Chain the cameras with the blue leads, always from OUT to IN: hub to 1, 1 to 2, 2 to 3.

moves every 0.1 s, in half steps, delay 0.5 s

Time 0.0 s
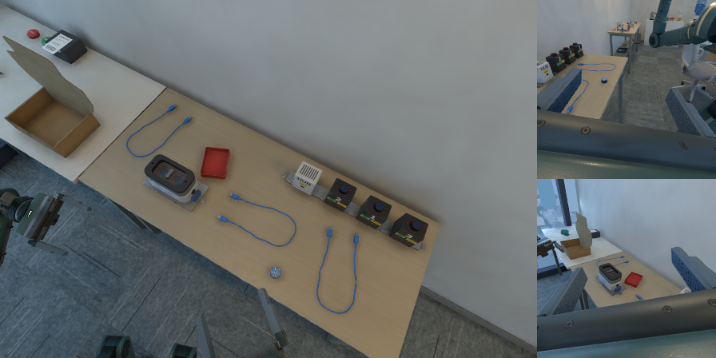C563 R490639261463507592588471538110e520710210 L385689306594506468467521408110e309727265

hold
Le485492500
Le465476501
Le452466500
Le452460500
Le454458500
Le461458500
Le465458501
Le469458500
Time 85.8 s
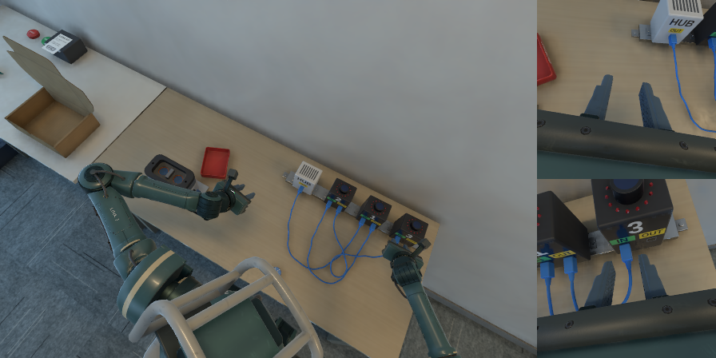C563 R624747315533574558587500451035e613692210 L493728355545571554577500436036e394683338

R493474489
R498488494
Re500492500
hold
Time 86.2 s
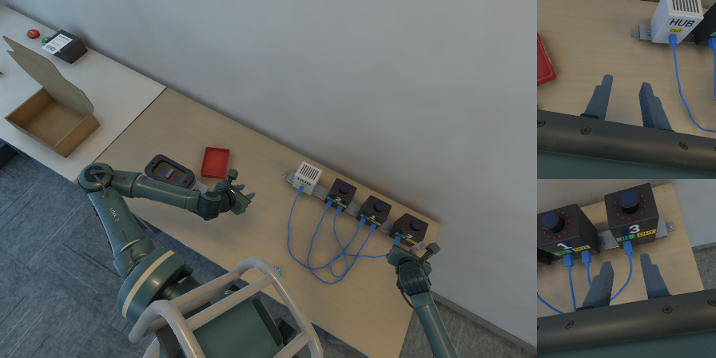C563 R620732309533574558587500451035e613687203 L493728355545571554577500436036e394683338

hold
hold
hold
hold
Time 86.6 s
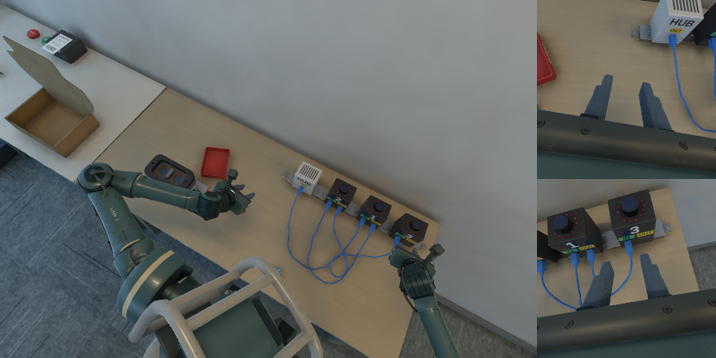C563 R619728307532575558587500451035e613685201 L493728355545571554577500436036e394683338

hold
hold
hold
hold
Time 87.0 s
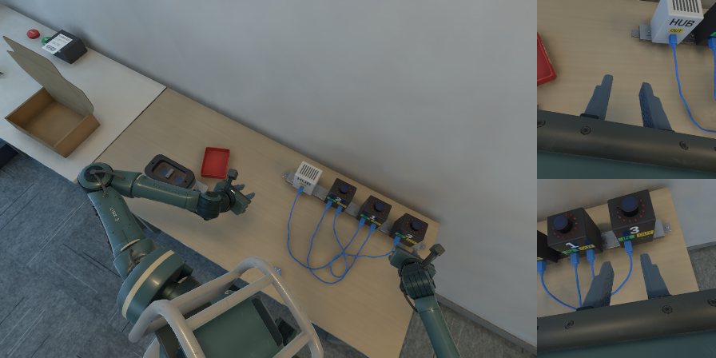C563 R620728307533575558587500451035e613685201 L493728355545571554577500436036e394683338

hold
hold
hold
hold
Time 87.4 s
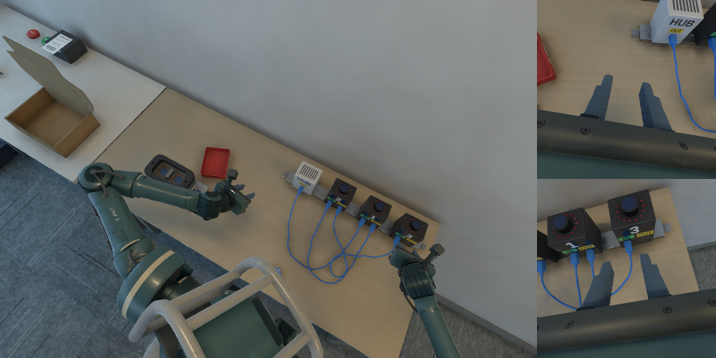C563 R620728307532575558587500451035e613685201 L493728355545571554577500436036e394683338

done
